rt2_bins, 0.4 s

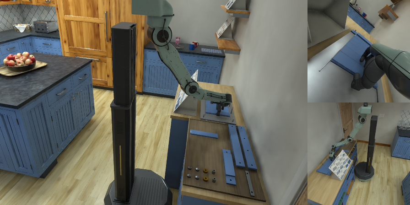R 583 381 24, 2 16 -99, 10 98 16, 29, tips 22 23 129, 22 90 131, 8 52 84, -13 51 74. Base. Camera 179 -1194 912, -8 87 -48, 99 12 6

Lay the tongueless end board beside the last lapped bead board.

0 121 112 147 127 128 129 188 128 128 128 128 128 128 128 128 129 128 127 130 128 128 128
